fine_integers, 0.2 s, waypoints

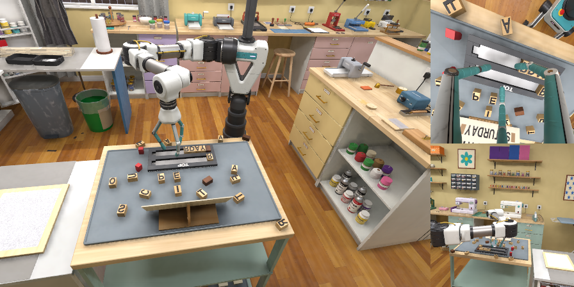R 584 -278 66, 0 3 -100, -8 100 2, 66, tips 0 -36 199, 34 20 199, -37 21 199. Base. Camera 1327 -64 721, -78 -4 -63, -10 99 6
58378,-27824,6563,-1251,31335,389,6584,0,-3602,19892,3433,1998,19939,-3667,2094,19913,0,0,0

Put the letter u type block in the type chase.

62117,-31310,6608,4480,31039,254,6126,0,-3623,19895,3145,1852,19939,-3267,1894,19913,0,-5,-1
